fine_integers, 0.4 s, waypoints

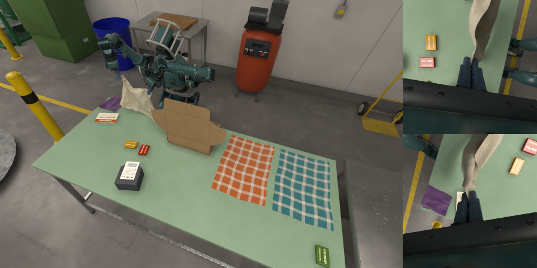R 464 -122 1164, 1 13 -99, 76 64 9, 2. L 463 81 1111, 15 -45 -88, -98 2 -17, 2. Base. Camera 1314 737 1857, -64 -23 -74, -36 93 2
46444,-12162,116442,-12967,-28053,-1872,179,46258,8059,111125,19623,-20839,6467,181,0,0,0

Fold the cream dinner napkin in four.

47331,-12871,115075,-16763,-25936,-1514,0,47174,8693,111912,20422,-21265,4409,0,4,11,0
